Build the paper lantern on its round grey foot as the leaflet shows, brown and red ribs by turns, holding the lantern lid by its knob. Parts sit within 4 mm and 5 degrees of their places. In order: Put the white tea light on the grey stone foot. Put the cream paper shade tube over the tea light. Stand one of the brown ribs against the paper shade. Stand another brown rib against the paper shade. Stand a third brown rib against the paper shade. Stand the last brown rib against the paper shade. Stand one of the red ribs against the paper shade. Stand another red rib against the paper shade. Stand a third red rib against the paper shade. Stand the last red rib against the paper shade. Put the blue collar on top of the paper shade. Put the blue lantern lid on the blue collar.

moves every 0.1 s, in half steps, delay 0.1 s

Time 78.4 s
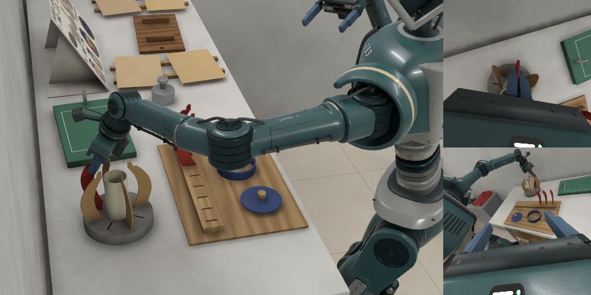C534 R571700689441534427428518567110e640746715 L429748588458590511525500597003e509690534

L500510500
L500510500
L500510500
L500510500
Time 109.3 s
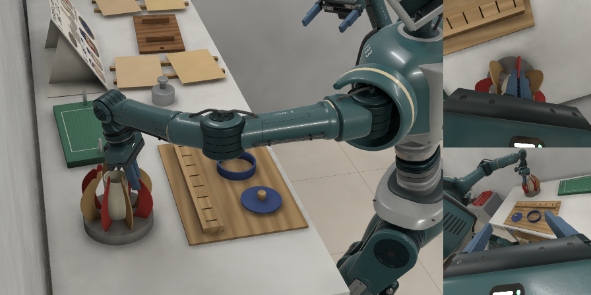C534 R571700689441534427428518567110e639746715 L456755581523597494475500403003e506691543

L500502500
hold
L500496500
L498486501
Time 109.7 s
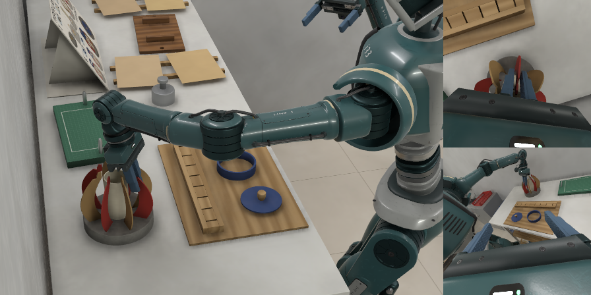C534 R571700689441534427428518567110e639746715 L456755581523597494475500403014e506691543

L496472500
L494450501
L492436501
L494446502
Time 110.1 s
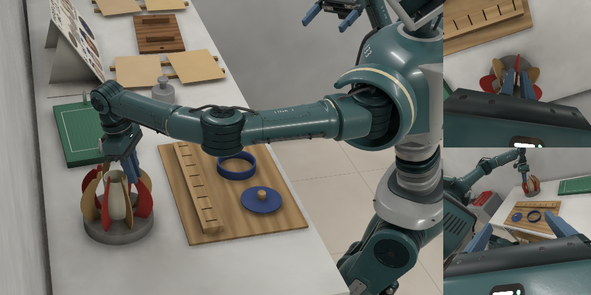C534 R571700689441534427428518567110e639746716 L455747581523597495475501403014e506689543

L496464502
L498482501
hold
hold
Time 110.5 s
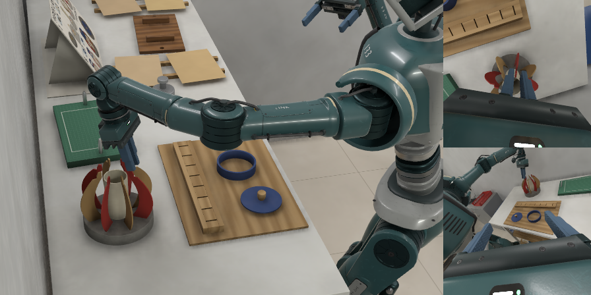C534 R571700689441534427428518567110e639746716 L455740581523597495475501403014e506686544

hold
L509504507500490500540
L522510517499478498540
L539518531498460496540
L554524544498444496540
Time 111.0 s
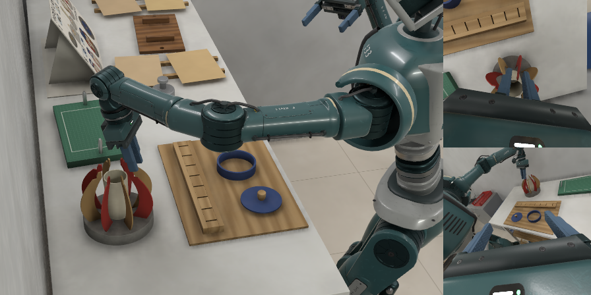C534 R571700689441534427428518567110e639746716 L457741583524597496483501402027e506686543

L568528556500430496540
L576532561501420493540
L578534564501416493540
L577534567504416494540e516506462
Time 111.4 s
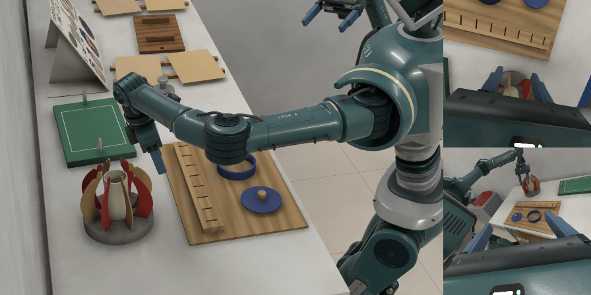C534 R571700689441534427428518567110e639746716 L471747595526596510533500406063e508690536

L577532567505416496538
L576532565505416496500
L571532563507418495500
L567532560507422497500
